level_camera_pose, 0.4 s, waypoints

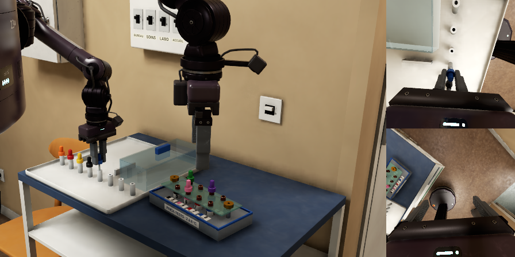R 17 265 700, 0 100 0, 5 0 -100, 110. L -287 540 1307, 0 100 0, -64 0 -77, 20. Base. Camera 620, 1 31 95, 100 -2 0
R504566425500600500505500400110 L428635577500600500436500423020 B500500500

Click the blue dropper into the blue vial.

L438622569500600500436500423000
